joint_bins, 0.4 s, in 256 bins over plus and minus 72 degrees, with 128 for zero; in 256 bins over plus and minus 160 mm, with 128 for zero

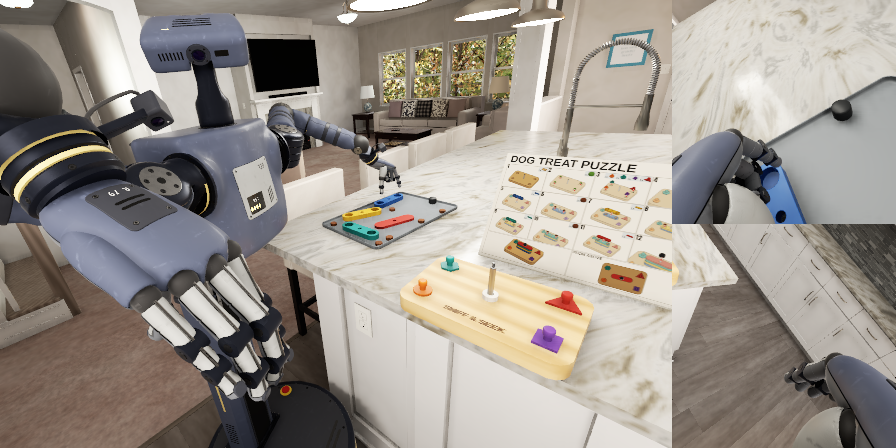R joints 45 124 -29 122 112 -58 14, 366 -439 1233, 0 0 -100, 100 0 0, 96, tips 15 -12 123, 21 106 124, 4 106 125, -13 107 122, -28 104 102. L joints 69 123 -95 108 64 -32 66, 282 668 996, 18 -12 -98, -54 -84 0, 62, tips 15 5 125, 15 -99 125, 7 -43 74, -10 -40 66, -21 -40 59. Torso joints 758. Base. Camera 540 -584 1409, -35 85 -40, 94 34 -9

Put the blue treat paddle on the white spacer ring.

129 128 127 129 127 129 128 255 128 128 128 128 128 128 128 128 128 128 128 128 128 128 128 130 126 120 119 129 135 125 163 128 128 128 128 128 128 128 128 128 128 128 128 128 128 128 131 128 128 128
